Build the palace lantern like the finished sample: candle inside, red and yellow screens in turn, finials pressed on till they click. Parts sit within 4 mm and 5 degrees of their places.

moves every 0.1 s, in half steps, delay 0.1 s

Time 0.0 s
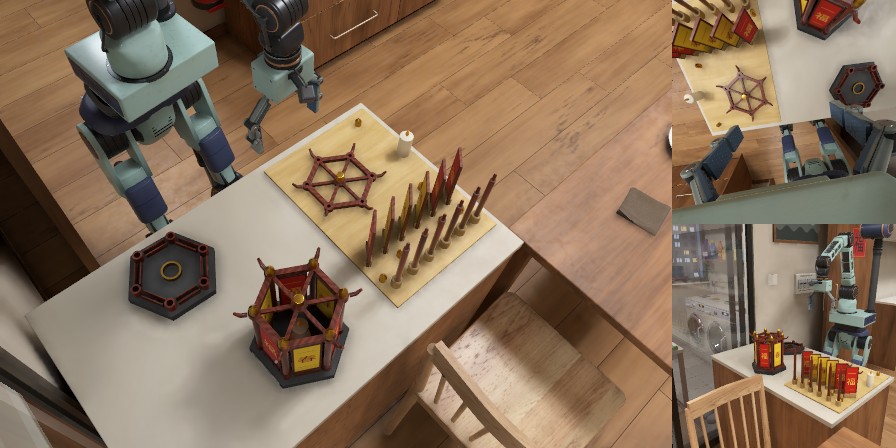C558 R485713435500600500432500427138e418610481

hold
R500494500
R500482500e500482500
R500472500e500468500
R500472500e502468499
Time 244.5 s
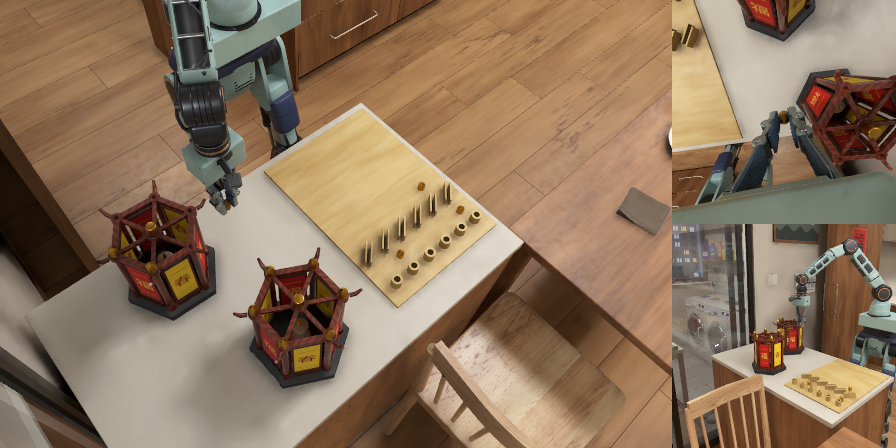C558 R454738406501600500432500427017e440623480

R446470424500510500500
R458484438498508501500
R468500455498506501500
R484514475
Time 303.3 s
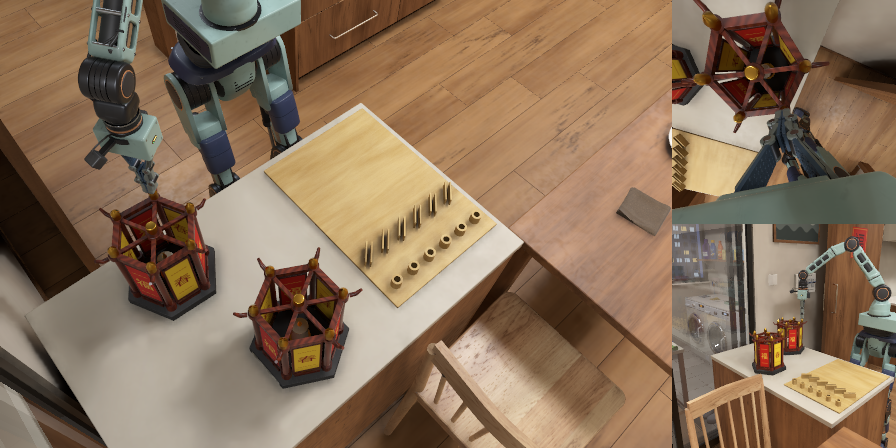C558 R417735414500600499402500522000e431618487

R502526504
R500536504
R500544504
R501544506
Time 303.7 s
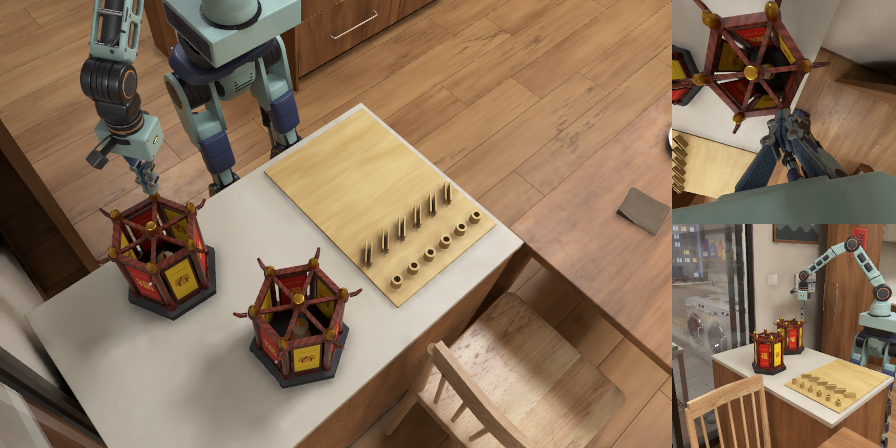C558 R417736414499600498402500522000e431618487

hold
R502532504
R502520504
R501508502
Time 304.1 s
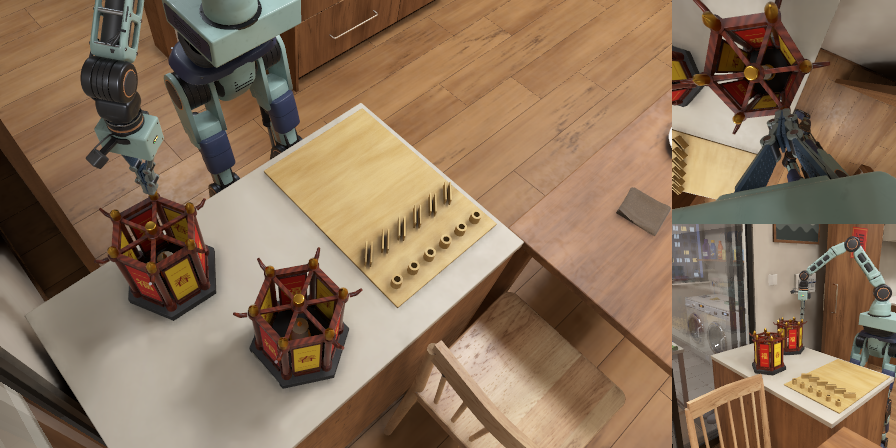C558 R417736415499600498402500522000e431618487

R500498500502500499518
R499496498
hold
hold
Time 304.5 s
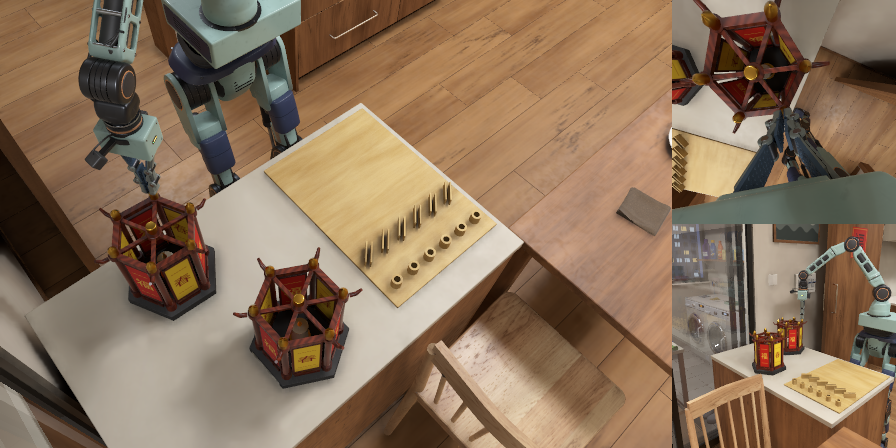C558 R417735415500600499402500522010e432618487

hold
hold
R500502500
R500512500
R500524500
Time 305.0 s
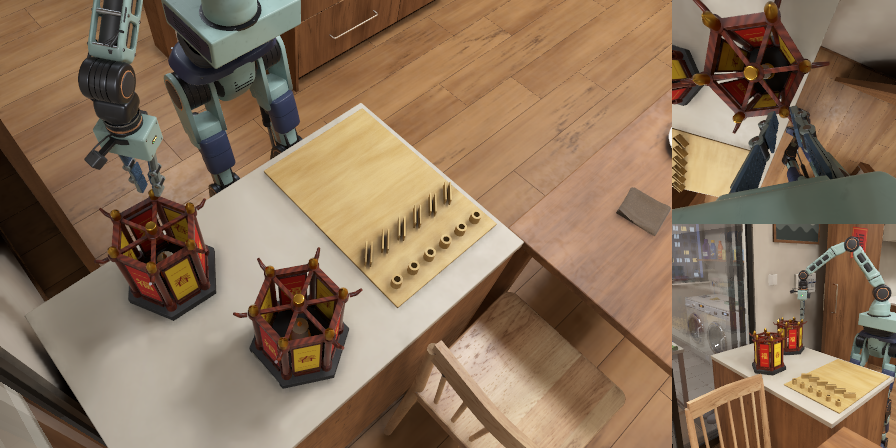C558 R417736415500600499402500522024e432618487

R500528500
R501526502
R500514500
R500506500
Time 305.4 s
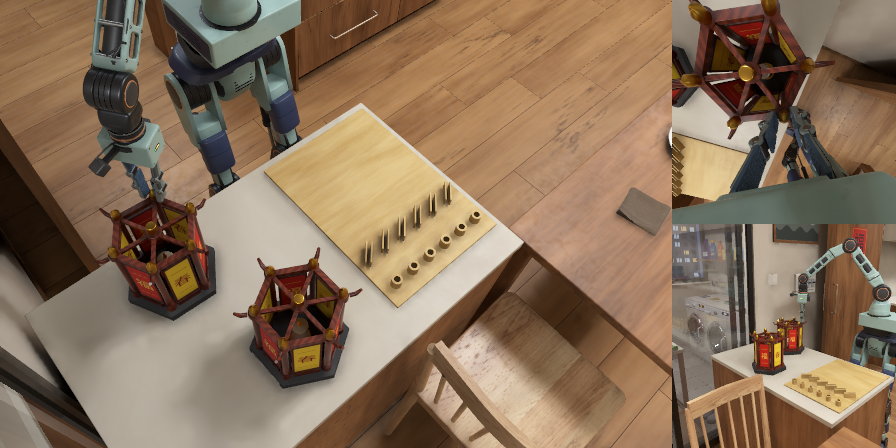C558 R417741415500600499402500522024e431620485

hold
R501500502500500500485
hold
hold
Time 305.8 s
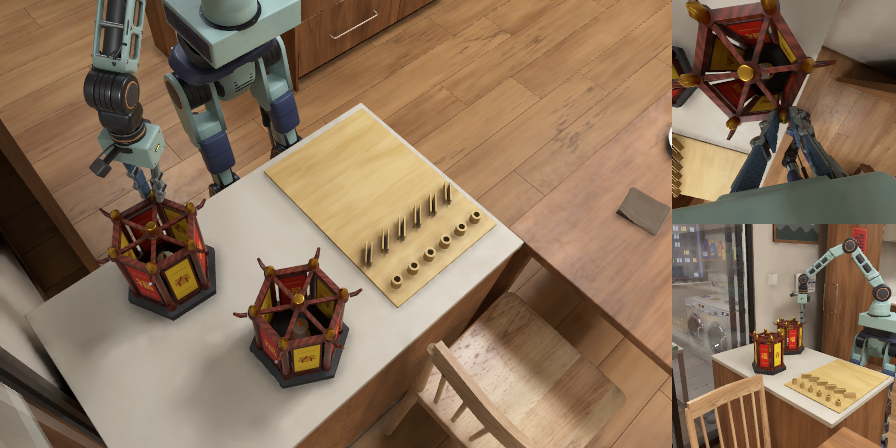C558 R417741415500600499402500522018e431620485

hold
hold
hold
hold
R500494500
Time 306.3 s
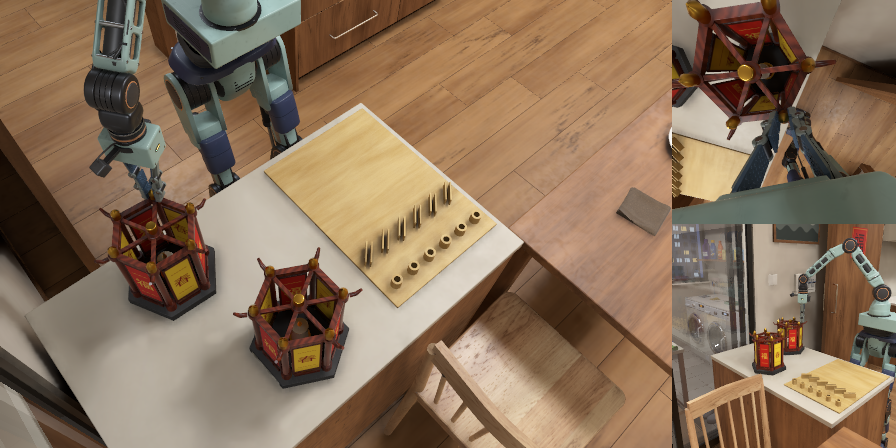C558 R417741415500600499402500522017e431620485

R500490500
R499490498
hold
hold
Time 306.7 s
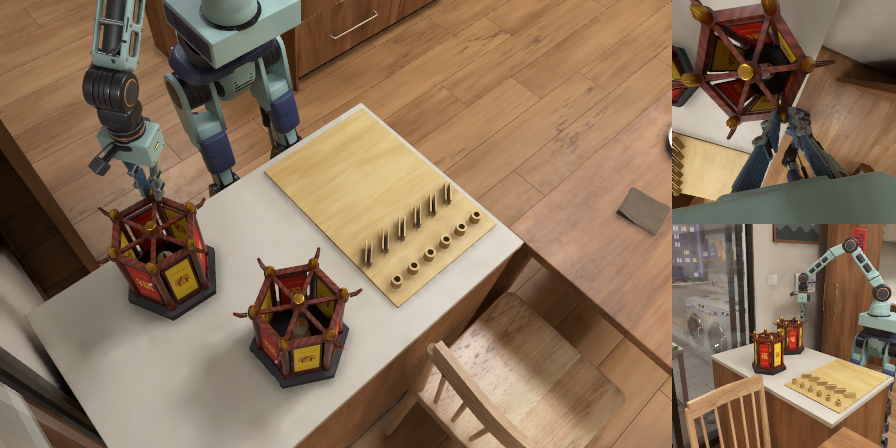C558 R417740415500600499402500522017e431619485

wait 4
R500504500
R500508500500500500511
hold
R501502502
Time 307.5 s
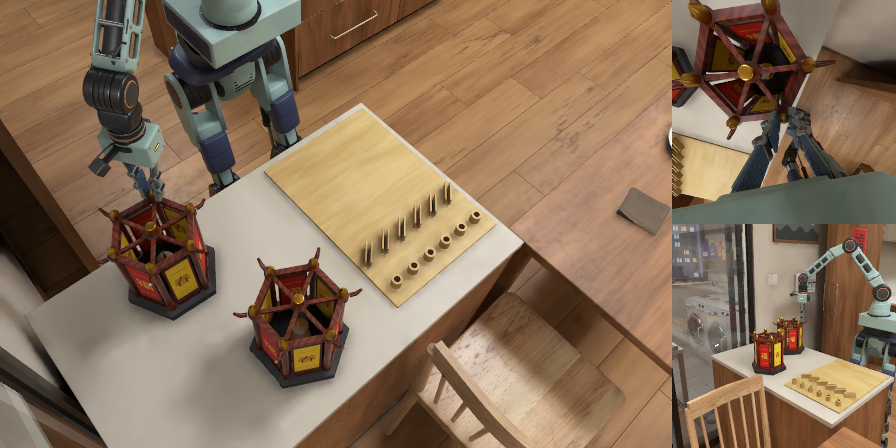C558 R417741414500600499402500522019e431620485

hold
hold
hold
R500484500
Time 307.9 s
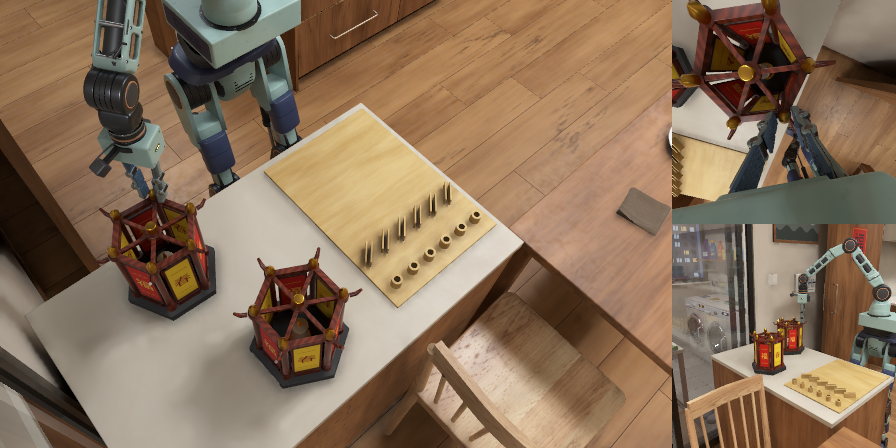C558 R417741415500600499402500522028e431620485

R501466502500500500506
R503444516
R508430536500500500530
R515428561
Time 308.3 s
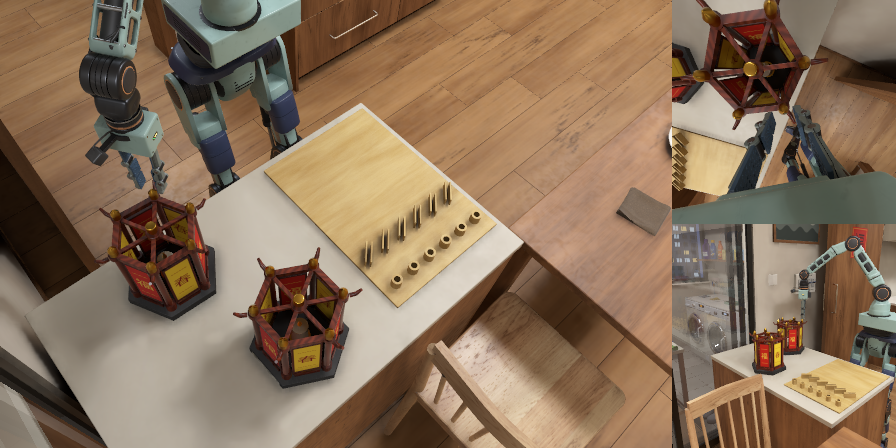C558 R418732417500600499402500522036e432617489

R520434579502500499540
R520448579502500499529
R514460568502500499524
R510474550
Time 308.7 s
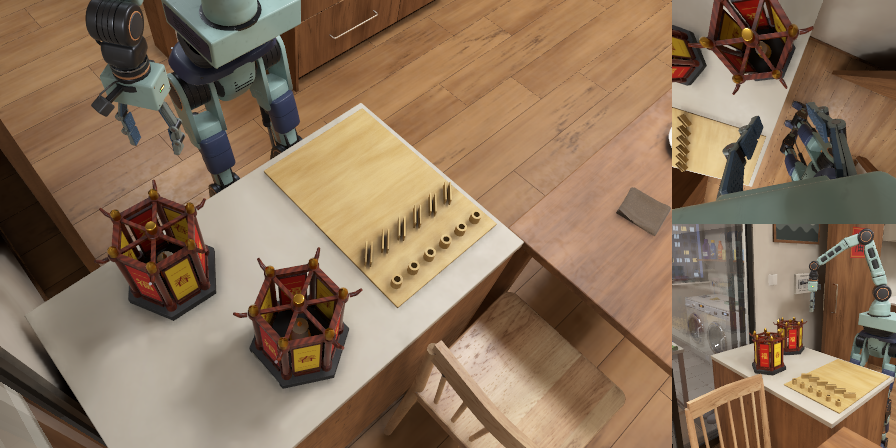C558 R421719433500600498402500522086e437607506

R508484532
R505492515
R501496506
hold
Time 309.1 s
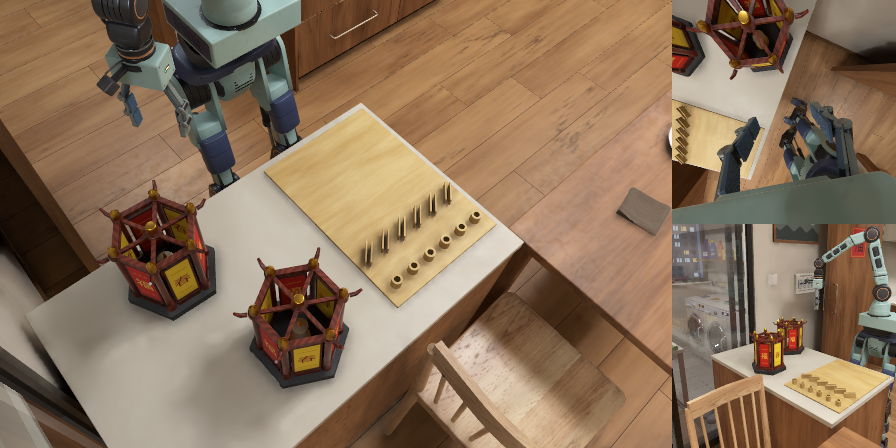C558 R423716439500600499402500522089e439604514

hold
hold
hold
hold
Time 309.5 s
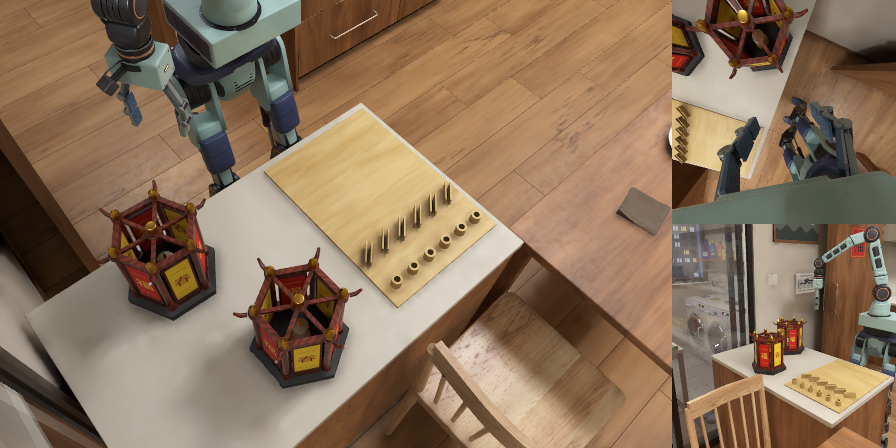C558 R423716439500600499402500522089e439604514

hold
hold
hold
hold
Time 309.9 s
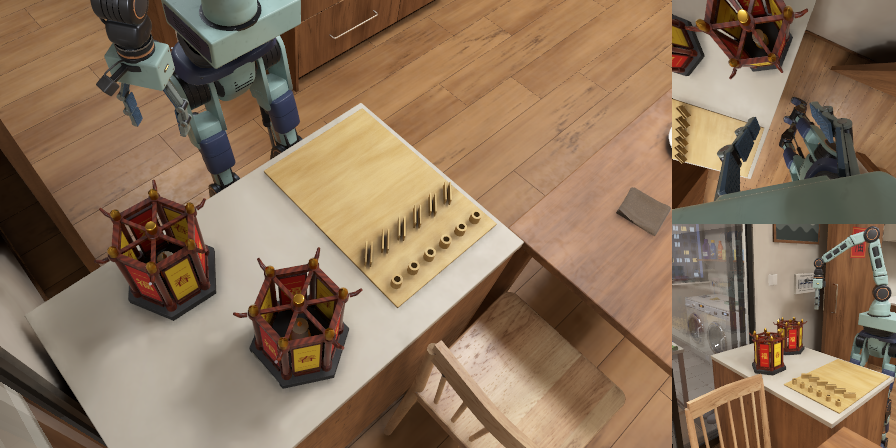C558 R423716439500600499402500522089e439604514

done
